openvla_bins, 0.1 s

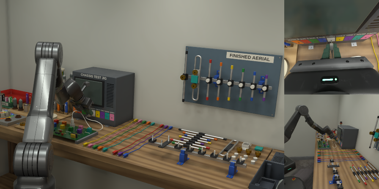R -283 97 1987, 30 59 75, 87 15 -47, 12. Base. Camera 644, 4 -97 -24

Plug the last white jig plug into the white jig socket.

129 127 130 128 128 128 0 128 128 128
